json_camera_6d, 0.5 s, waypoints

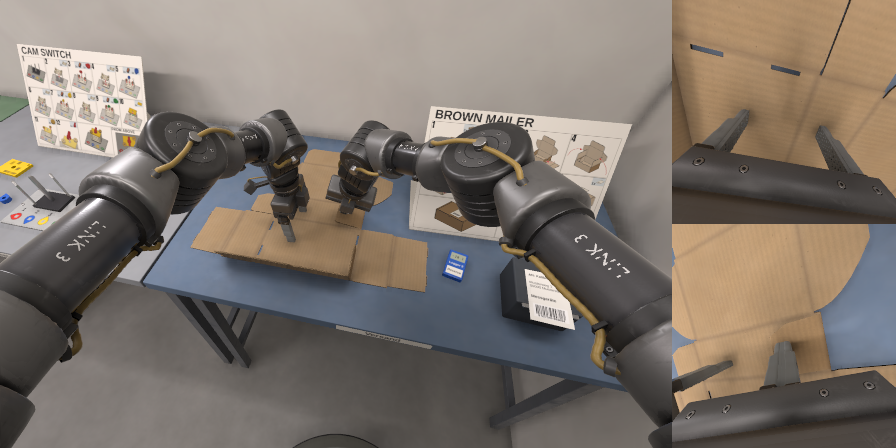R 23 -40 846, -13 34 93, 96 29 3, 0. L -102 -4 831, 10 66 74, 21 -75 63, 94. Base. Head 2 50. Camera 1466, 0 -65 -76
{"right": {"position": [0.023, -0.040, 0.846], "rotation": [0.263, -0.893, 0.364, 0.955, 0.294, 0.030], "gripper": 0.000}, "left": {"position": [-0.102, -0.004, 0.831], "rotation": [-0.972, -0.094, 0.217, 0.213, -0.746, 0.632], "gripper": 0.094}, "base": [0.000, 0.000, 0.000], "head": [0.028, 0.869]}

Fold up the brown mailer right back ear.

{"right": {"position": [0.044, -0.063, 0.815], "rotation": [0.264, -0.893, 0.365, 0.955, 0.294, 0.028], "gripper": 0.000}, "left": {"position": [-0.103, -0.010, 0.823], "rotation": [-0.971, -0.091, 0.220, 0.212, -0.745, 0.632], "gripper": 0.094}, "base": [0.000, 0.000, 0.000], "head": [0.028, 0.869]}
